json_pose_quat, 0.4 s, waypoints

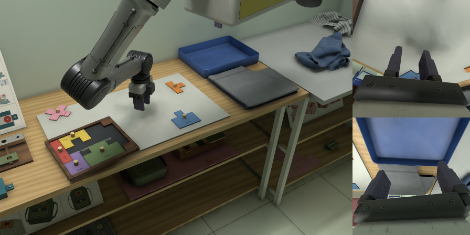R 351 -400 212, 0 0 -100, 0 -100 0, 94. L 280 155 69, -1 0 -100, 41 -91 0, 36. Base. Camera -581 831 826, 57 -56 -60, -70 -71 1
{"right": {"position": [0.351, -0.400, 0.212], "rotation": [0.001, 1.000, 0.000, 0.000], "gripper": 0.094}, "left": {"position": [0.280, 0.155, 0.069], "rotation": [0.000, 0.978, 0.210, -0.003], "gripper": 0.036}, "base": [0.000, 0.000, 0.000]}

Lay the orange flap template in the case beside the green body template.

{"left": {"position": [0.319, 0.014, 0.069], "rotation": [0.001, 0.958, 0.286, -0.002]}}
